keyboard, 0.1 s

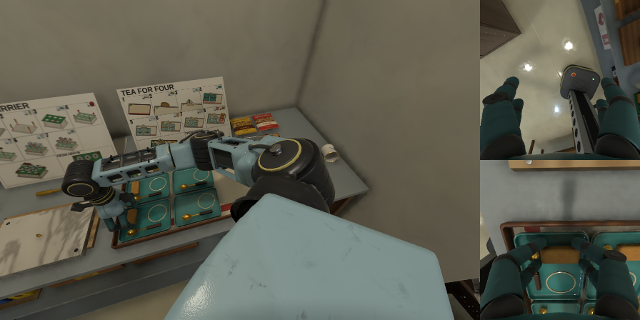R -371 564 242, 0 100 0, -28 0 96, 34, tips 19 -27 130, 19 24 130, -19 37 131, -19 -37 131. L -400 368 -265, 0 100 0, 18 0 98, 112, tips 19 66 131, 19 -66 131, -19 -66 131, -19 66 131. Base. Head -67 49. Camera 1399, 0 75 66, 100 0 0

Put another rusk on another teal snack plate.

R> z5 thumb 0 -4 1 index 0 3 1 middle 0 4 1 ring 0 -3 1
